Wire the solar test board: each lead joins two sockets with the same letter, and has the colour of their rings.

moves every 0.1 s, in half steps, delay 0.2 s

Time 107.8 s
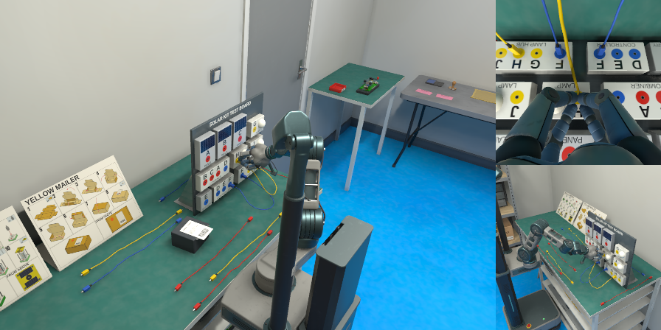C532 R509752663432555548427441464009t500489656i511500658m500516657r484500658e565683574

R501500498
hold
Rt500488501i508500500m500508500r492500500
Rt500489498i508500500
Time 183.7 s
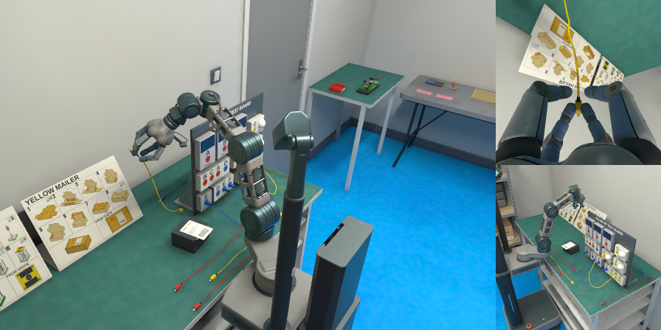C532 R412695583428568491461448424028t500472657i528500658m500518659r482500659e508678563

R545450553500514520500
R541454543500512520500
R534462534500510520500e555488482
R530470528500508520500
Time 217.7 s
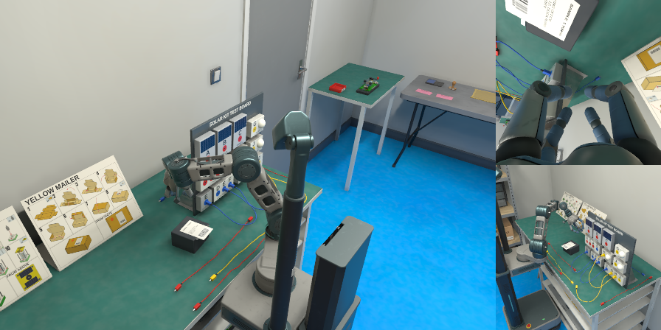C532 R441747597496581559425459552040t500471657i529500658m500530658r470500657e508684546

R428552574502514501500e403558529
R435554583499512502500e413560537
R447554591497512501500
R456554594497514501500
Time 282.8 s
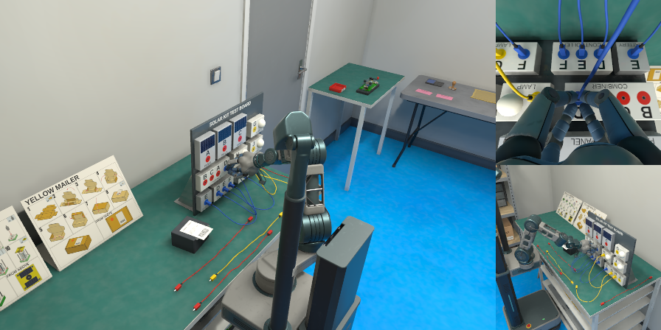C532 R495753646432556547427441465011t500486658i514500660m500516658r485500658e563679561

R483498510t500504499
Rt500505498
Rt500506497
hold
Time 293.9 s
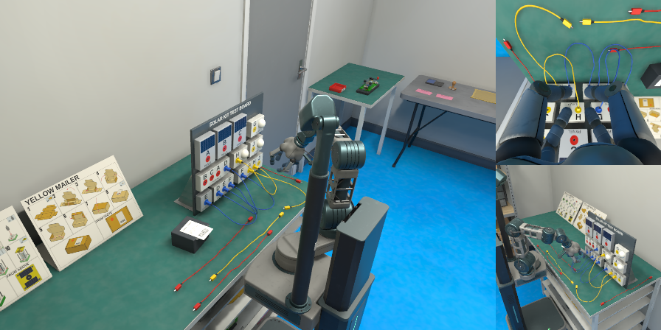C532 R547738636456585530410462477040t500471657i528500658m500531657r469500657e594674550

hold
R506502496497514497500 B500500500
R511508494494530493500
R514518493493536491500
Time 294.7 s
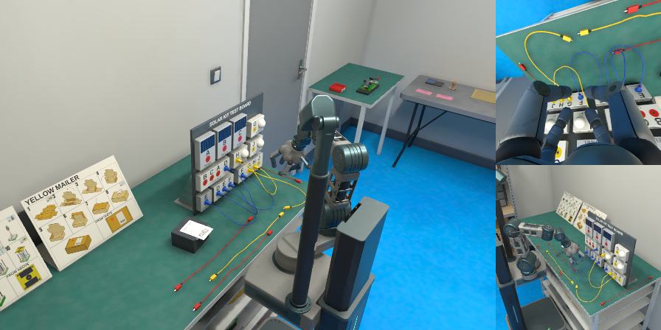C532 R550743635471589534405468504040t500471657i528500658m500531657r469500657e595674547

R504538491490536492500
R503538488490536494500
R501536487489536495500
R500536485487536495500
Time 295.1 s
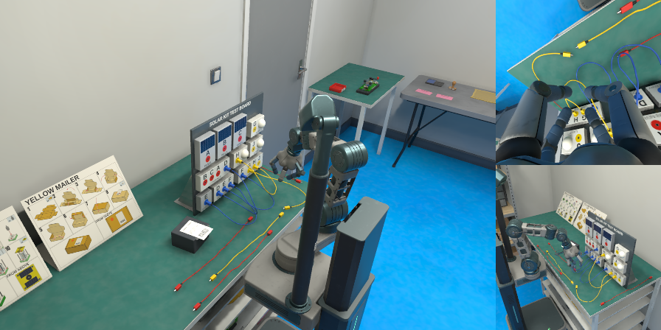C532 R552751633485593532408475531040t500471657i528500658m500531657r469500657e595675550

R498536484486536496500
R496536483486534498500
R500538480484534498500
R498538480481534499500
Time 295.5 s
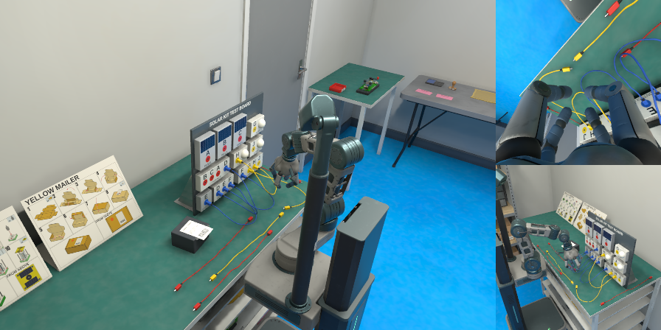C532 R552759630495596526419481556040t500471657i528500658m500531657r469500657e592674555

R498540480481534499500
R498540480482532501500
R498540480481532503500
R497542481483534504500
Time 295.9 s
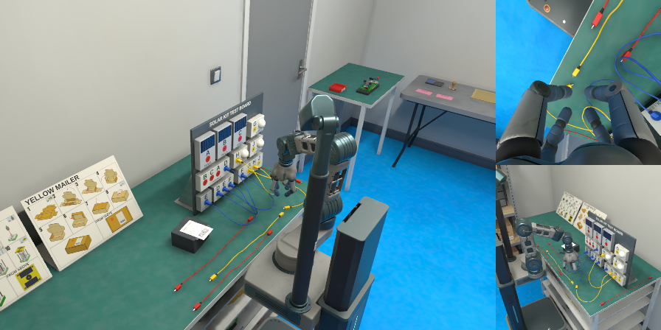C532 R552767625502599513436491576040t500471657i528500658m500531657r469500657e588674561

R498542484486536503500
R498542488490536504500
R499542491491536505500
R500540494494534504500
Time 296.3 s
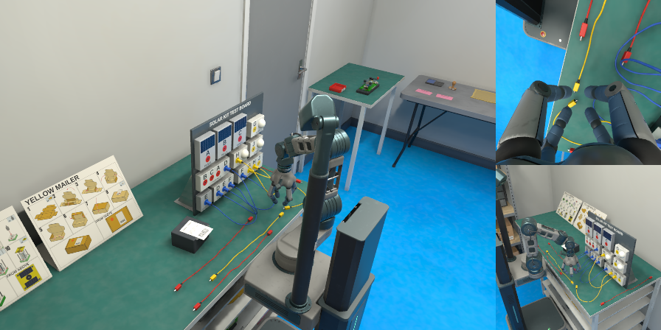C532 R551776622501600502458499591040t500471657i528500658m500531657r469500657e583673567

R500534496497530501500
R499520497500518500500
R500508500502508501500
hold
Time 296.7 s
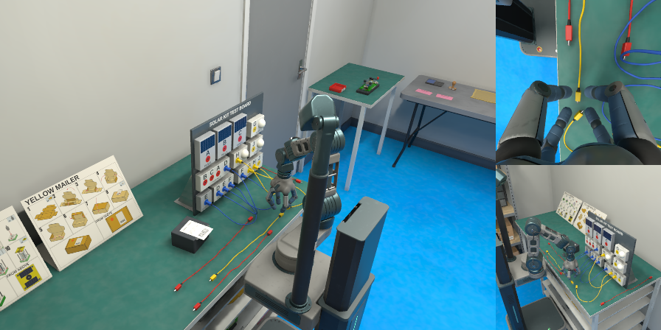C532 R551784620499600498480502598040t500471657i528500658m500531657r469500657e580674572

R500500500
hold
hold
R498524499500504500500e497506518
R496546498500508500500e488510534
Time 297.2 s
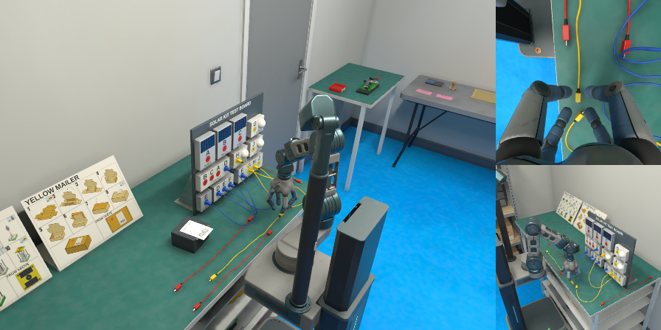C532 R551785620499600499481501598040t500471657i528500658m500531657r469500657e580674573

R498550499e483512534
R497540501500502500500e487510525
R500528500
R500516500
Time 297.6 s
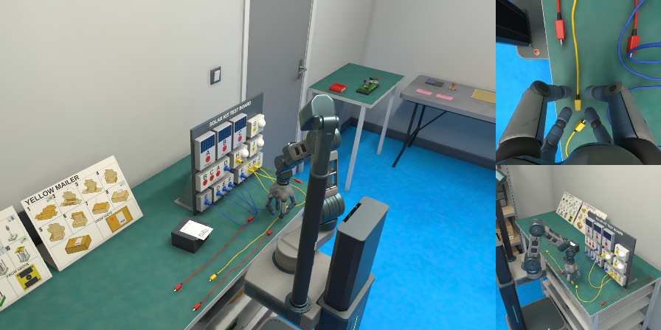C532 R551793620499600499485501599040t500471657i528500658m500531657r469500657e578675578

R500508500
hold
R501498498
hold
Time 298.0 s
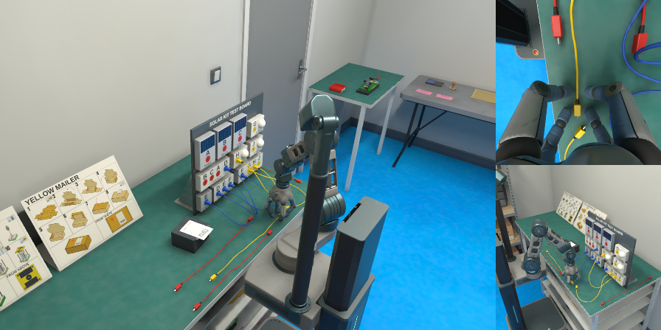C532 R551796620499600499485501599040t500471657i528500658m500531657r469500657e576677581

R500498500
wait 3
Rm500493501r507500501
hold
Rm500493501r507500501
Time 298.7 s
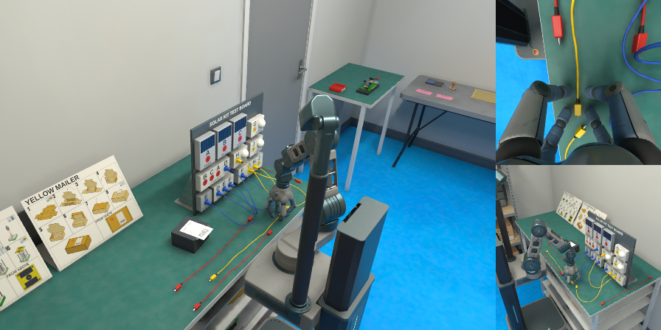C532 R551796620499600499485501599040t500471657i528500658m500531657r469500657e576677581

Rm500491500r509500500
Rm500491499r508500499
hold
Rm500491497r509500497
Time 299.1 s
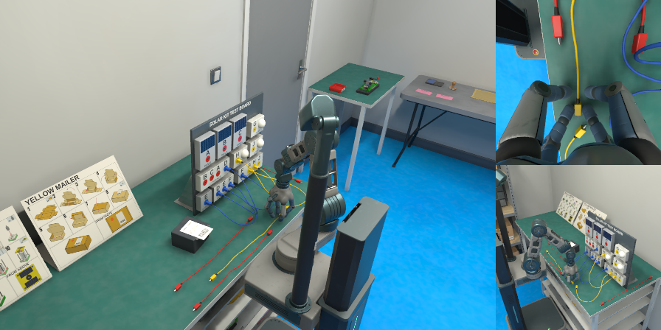C532 R551796620499600499485501599032t500471657i528500658m500522659r478500659e576677581

Rm500488496r513500496
Rm500486495r514500495
Rm500485493r516500493
Rm500483492r517500492
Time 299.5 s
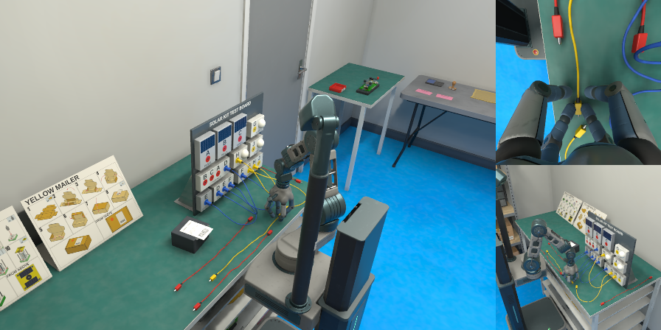C532 R551796620499600499485501599029t500471657i528500658m500519659r481500659e576677581

hold
R500498500
R506482507506492496500
R512464518515482491500
R520446526517478490500
R522434531517478490500
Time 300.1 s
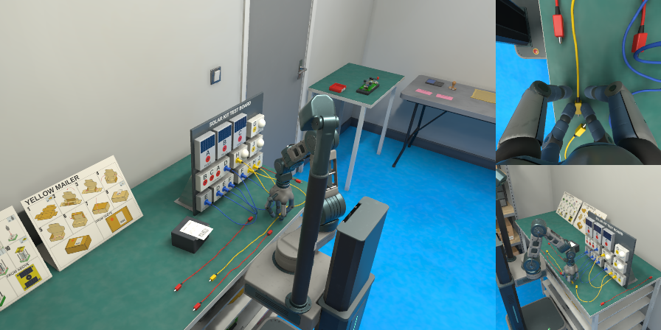C532 R551795621500600500483500599028t500471657i528500658m500518659r481500659e577676579

R524420536515480491500
R523410538515480491500
R521406537516480492500
R518404536518478492500
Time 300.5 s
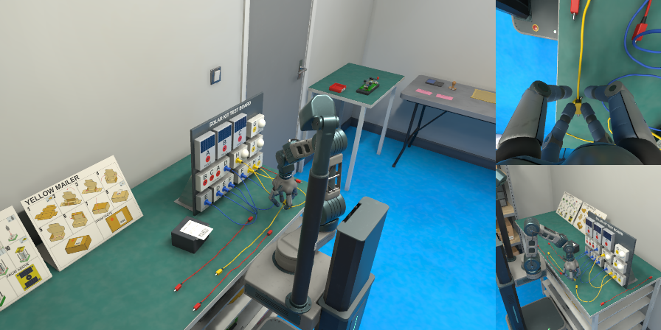C532 R556781627506599513467490594028t500471657i528500658m500518659r481500659e582674570

R516402535518476492500
R518402536518476492500
R520402534518478494500
R524404536519478495500
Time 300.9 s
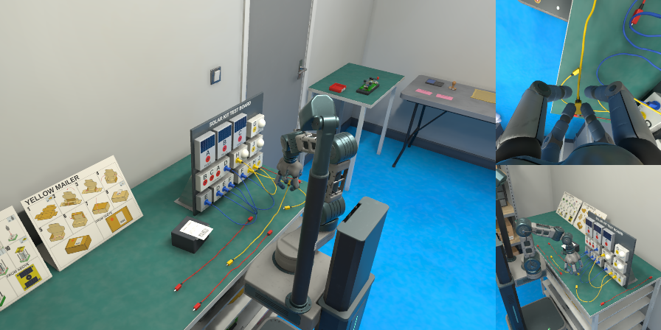C532 R560760635507596526452480585028t500471657i528500658m500518659r481500659e589674560

R527406539519480497500
R532408542517480496500
R535412547516482498500
R535416551515482500500
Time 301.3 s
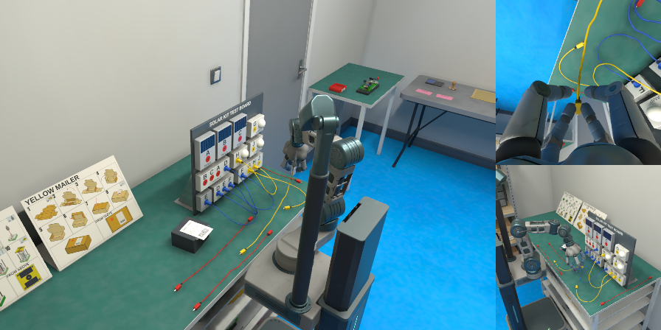C532 R565740643504592540438471573028t500471657i528500658m500518659r481500659e593674554

R537422561513482499500
R536432569512482498500
R530454584509484499500
R519478595508482501500
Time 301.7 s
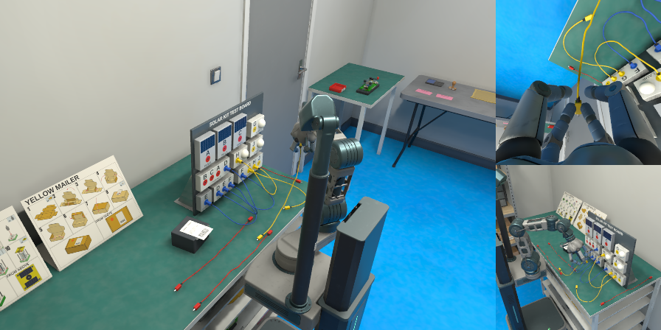C532 R572722654499587549429465561028t500471657i528500658m500518659r481500659e591674554

R506508600506480500500
R493534595504478502500e507516587
R478558584502478501500
R468574567500476500500
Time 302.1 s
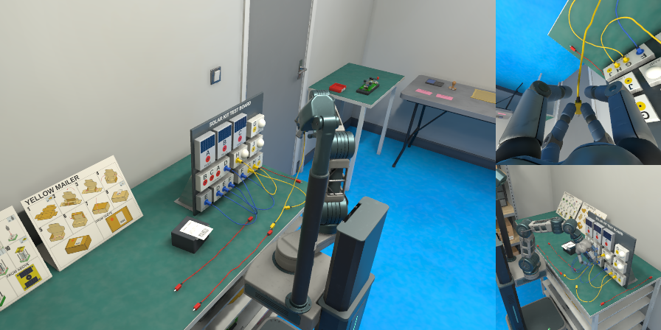C532 R576716673493585552421463549028t500471657i528500658m500518659r481500659e589674568

R457586547497474501500
R453592528497474501500
R453598513496476498500
R453600504496476498500
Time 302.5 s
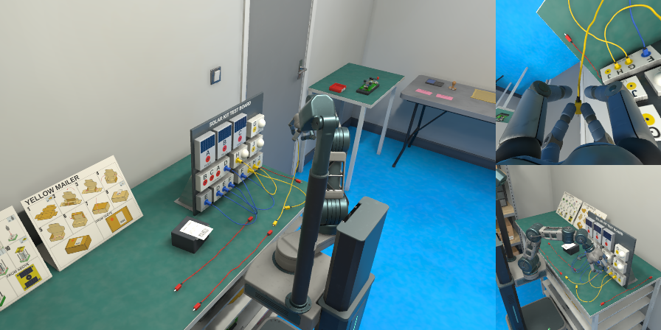C532 R570730688484585549414464535028t500471657i528500658m500518659r481500659e589678584

R455602503496478498500
R464602502496478498500
R468602504496478498500e496532542
R468600508496478498500
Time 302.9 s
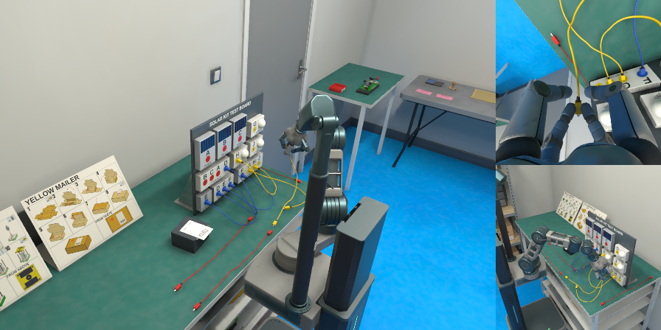C532 R561751690477587543408465520028t500471657i528500658m500518659r481500659e587682592

R466594514498480499500
R461588521499480497500
R459570526499480497500
R458550528500478500500
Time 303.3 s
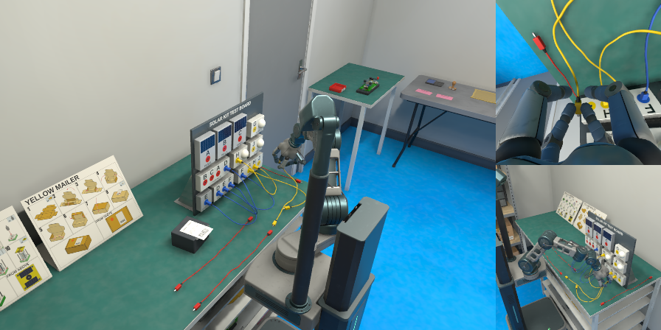C532 R554772692471588537406467506028t500471657i528500658m500518659r481500659e585689602

R461532527502478501500
R463520526503480503500
R469512522505480504500
R478508517504482506500
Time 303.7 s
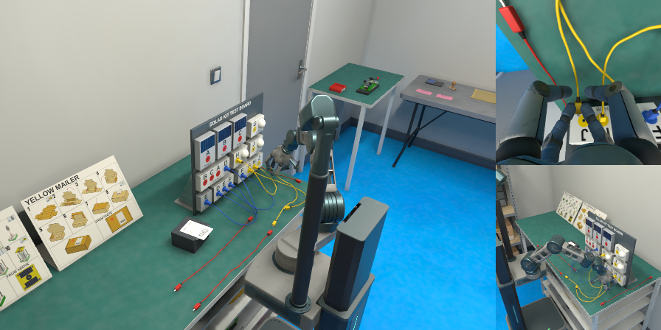C532 R546784697466589532406467491028t500471657i528500658m500518659r481500659e581697613

R487502510503488503500
R493500506
hold
R500500500501500503500
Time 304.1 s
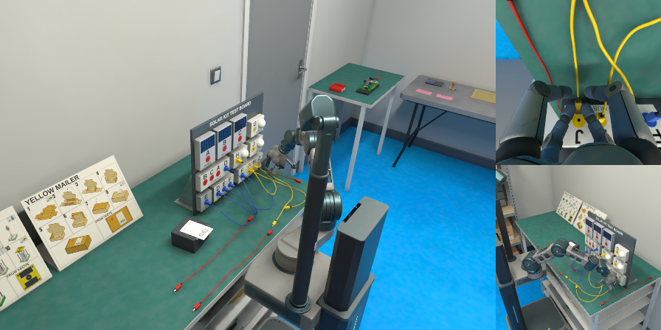C532 R540786701460587529409465479028t500471657i528500658m500518659r481500659e580701618

hold
hold
hold
R491498505
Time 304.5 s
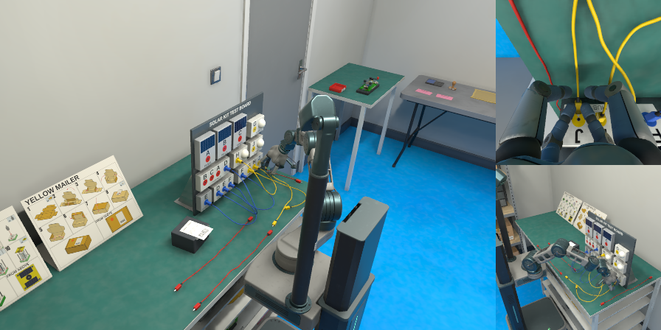C532 R540786701459586529409464479028t500471657i528500658m500518659r481500659e581702619

R485496511
R482496512
R486498507
R491496505502500501500
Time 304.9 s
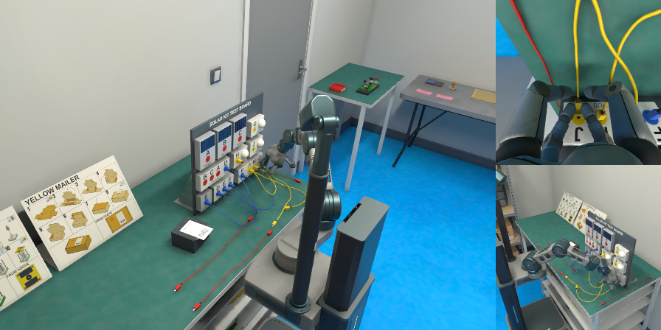C532 R538785703459586529409464478028t500471657i528500658m500518659r481500659e580702620

R494496504503500503500
R494496504506500507500
R494498504507500509500
R492496503509500510500
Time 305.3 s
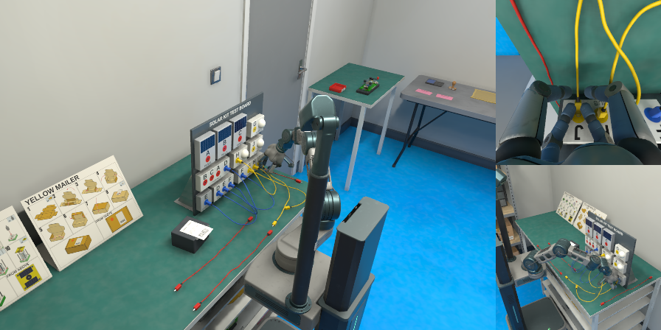C532 R537785703458586530410463478028t500471657i528500658m500518659r481500659e579703620

R492496503507500509500m500497497r505500496e513510495
R492494503m500496497r506500496
Rr507500496
Rm500493496r512500494
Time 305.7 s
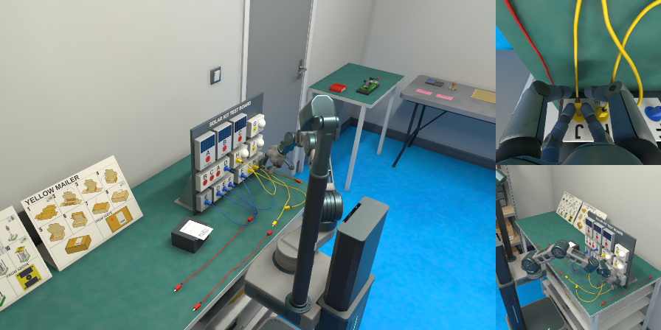C532 R537785704453582534412459477028t500471657i528500658m500518658r480500659e581703619

Rm500491496r515500493
Rm500489495r516500492
R490494502505498504500
R490492502508498508500
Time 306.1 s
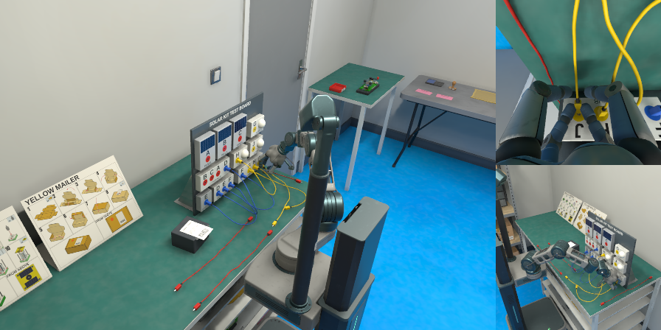C532 R536785704453582534412459477028t500471657i528500658m500518658r481500658e582704619

R488490504509500510500
R488490504509500510500
R486490503508498512500m500497500r504500500
R490494502506498511500m500495499r506500499
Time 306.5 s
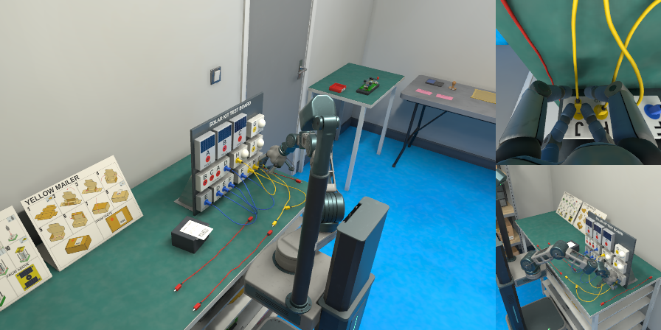C532 R536784704449578537414455476028t500471657i528500658m500518658r481500658e583704618

R490496502506500507500m500492498r509500498
R490496502m500489497r511500497
R490498504m500486495r513500495
R490502504m500484493r515500493
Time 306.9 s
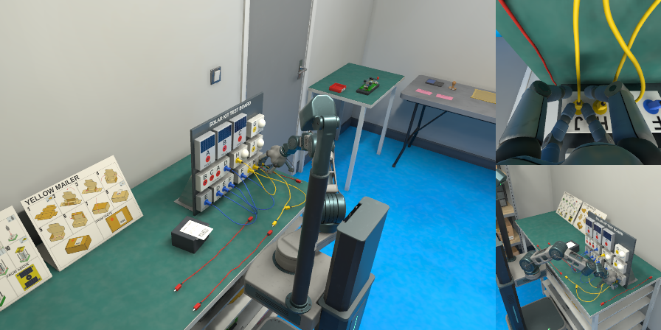C532 R535783704445574540416452474029t500471657i528500658m500519659r482500659e585704618

R488504504
R488504504
hold
hold
